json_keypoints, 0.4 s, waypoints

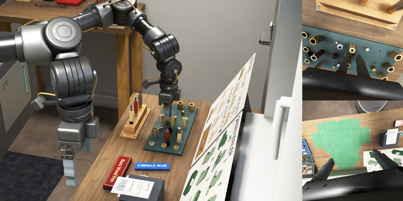R 458 -425 383, 0 0 -100, 0 100 0, 110. L 570 329 52, 0 0 -100, 12 99 0, 22. Base. Camera 726 -1231 1022, -12 86 -50, 99 14 1
{"right": {"points": [457.4, -424.9, 502.7, 457.6, -490.2, 382.8, 457.7, -360.2, 382.6]}, "left": {"points": [569.7, 329.1, 171.9, 572.2, 349.5, 51.9, 567.2, 308.2, 52.0]}, "base": [0.0, 0.0, 0.000]}

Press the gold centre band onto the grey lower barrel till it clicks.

{"right": {"points": [457.6, -424.6, 502.9, 457.8, -489.9, 383.0, 457.9, -359.9, 382.7]}, "left": {"points": [570.2, 329.1, 157.3, 572.8, 349.6, 37.3, 567.8, 308.3, 37.3]}, "base": [-0.1, 0.0, 0.000]}
